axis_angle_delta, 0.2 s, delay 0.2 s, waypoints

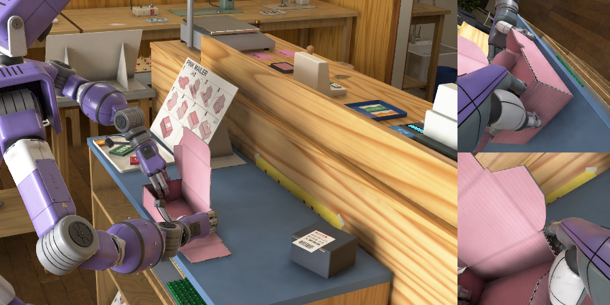R 481 -139 840, 11 93 -34, 99 -12 0, 96, tips -18 -16 112, 22 121 114, 4 115 124, -14 116 118. L 478 60 834, 35 0 -94, 1 100 0, 3, tips 16 -51 123, 23 -70 124, 6 -69 125, -10 -44 56. Base. Camera -124 -1613 1670, 41 83 -37, 90 -43 3

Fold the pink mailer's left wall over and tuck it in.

right position: -0.1 0.5 0.0; rotation: 0.97 -0.19 -0.18 0.4; thumb: 0.2 1.1 0.5; index: 0.0 -0.2 0.2; middle: 0.0 -0.5 0.2; ring: 0.0 -0.8 0.3
left position: -0.1 -0.2 -1.6; rotation: 0.18 0.98 0.10 0.9; gripper: 0.0; thumb: 0.2 -2.1 -1.0; index: 0.0 -0.3 0.1; middle: 0.0 1.2 -0.4; ring: 0.0 0.0 0.0
base: 0.0 0.0 0.0
